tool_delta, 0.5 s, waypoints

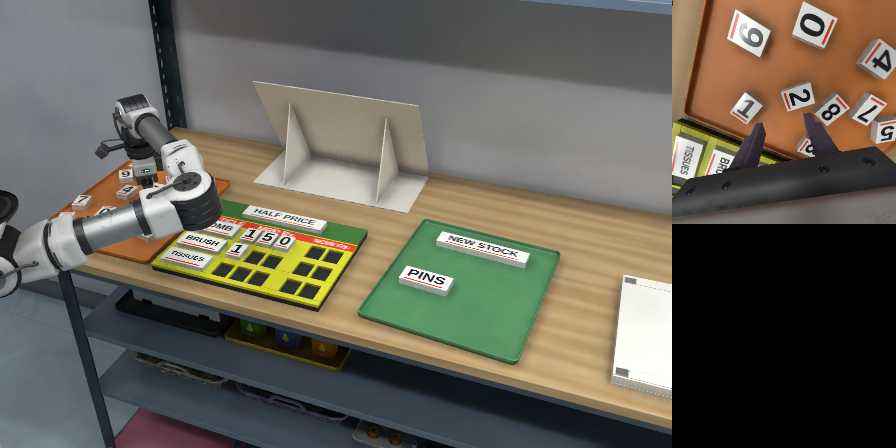R -442 855 1422, 0 100 1, -33 -1 95, 54. Base. Camera 1801, -1 55 84, 100 1 0

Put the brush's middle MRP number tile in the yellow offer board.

R520528514499500489500 B500500500
